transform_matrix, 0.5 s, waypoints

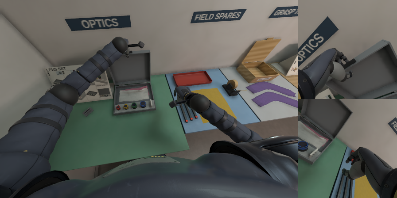R 434 -232 991, 21 0 -98, 98 0 21, 11, tips 15 28 124, 15 66 125, 7 43 74, -10 40 66, -21 39 60. L 758 34 1118, 38 0 -93, -93 1 -38, 17, tips 15 -25 124, 16 -70 125, 6 -43 75, -10 -40 66, -22 -39 59. Base. Head -9 57. Camera 120 -11 1508, 54 -9 -84, -16 -99 0
right matrix: 0.004 0.978 0.210 0.434 1.000 -0.004 -0.001 -0.232 -0.001 0.210 -0.978 0.991; gripper: 0.011; thumb: 0.015 0.028 0.124; index: 0.015 0.066 0.125; middle: 0.007 0.043 0.074; ring: -0.010 0.040 0.066; little: -0.021 0.039 0.060
left matrix: -0.007 -0.926 0.376 0.758 -1.000 0.007 -0.002 0.034 0.000 -0.376 -0.927 1.118; gripper: 0.017; thumb: 0.015 -0.025 0.124; index: 0.016 -0.070 0.125; middle: 0.006 -0.043 0.075; ring: -0.010 -0.040 0.066; little: -0.022 -0.039 0.059
base: 0.000 0.000 0.000
head: -0.157 0.993

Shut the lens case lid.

right matrix: 0.005 0.978 0.210 0.434 1.000 -0.004 -0.002 -0.232 -0.001 0.210 -0.978 0.992; gripper: 0.012; index: 0.015 0.066 0.126; middle: 0.007 0.043 0.075; ring: -0.010 0.040 0.065; little: -0.021 0.040 0.059
left matrix: -0.008 -0.899 0.438 0.674 -1.000 0.007 -0.003 0.035 0.000 -0.438 -0.899 1.113; index: 0.015 -0.068 0.125; middle: 0.006 -0.044 0.075; little: -0.021 -0.040 0.058
